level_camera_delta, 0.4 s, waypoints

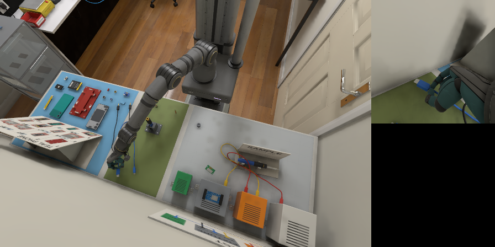R -393 872 124, 8 86 -51, -99 0 -15, 0, tips 15 32 91, 16 46 92, 6 37 54. Base. Camera 900, -6 92 38, 100 7 0

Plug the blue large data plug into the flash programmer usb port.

R499488501500500500501t500506497i501494497m500501499 B500500500
